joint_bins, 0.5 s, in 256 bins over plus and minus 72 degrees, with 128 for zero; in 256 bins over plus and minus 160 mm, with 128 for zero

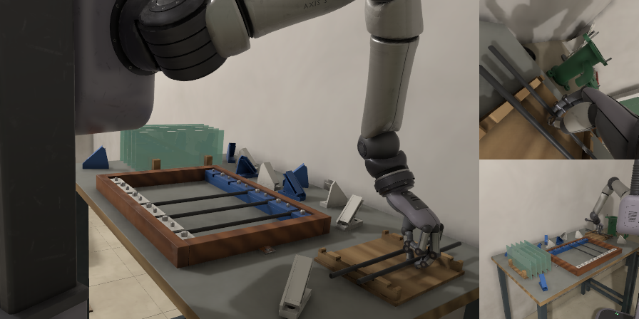R joints 131 44 -9 106 -94 -54 156, 346 -446 824, 0 0 -100, -38 -92 0, 5, tips 12 32 105, 20 48 106, 5 50 105, -9 34 55. Torso joints 781. Base. Camera -356 -530 1113, 82 52 -22, 55 -83 7

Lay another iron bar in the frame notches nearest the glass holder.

135 127 125 131 130 127 125 0 128 131 127 128 128 127 128 127 128 128 128 125 128 128 128 128
